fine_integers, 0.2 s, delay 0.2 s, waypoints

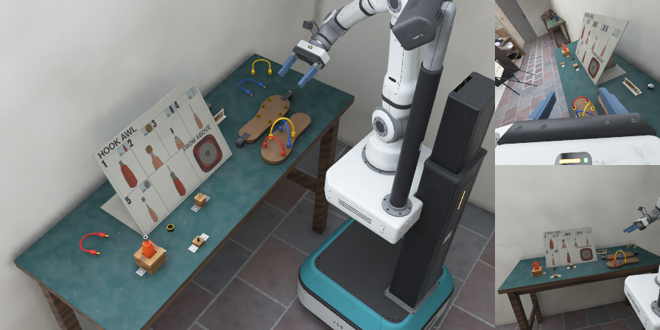R 383 107 251, 4 89 -46, 97 -14 -18, 86. Base. Camera -571 1290 1486, 48 -49 -73, -73 -69 -2
38282,10714,25122,-17168,-13209,-8542,8599,0,0,0

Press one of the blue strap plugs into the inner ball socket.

42538,10671,19787,-16894,-18739,-9831,2999,-2,0,0
